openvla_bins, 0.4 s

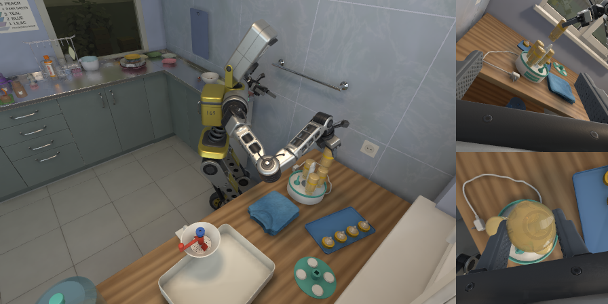R 461 -4 1108, 43 56 70, 40 58 -71, 48. L 260 -364 1569, 56 58 -59, -73 1 -69, 110. Base. Camera 988, 3 -78 -62

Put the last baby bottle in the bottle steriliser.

70 100 145 129 94 99 89 128 128 128 128 128 128 255 128 128 128
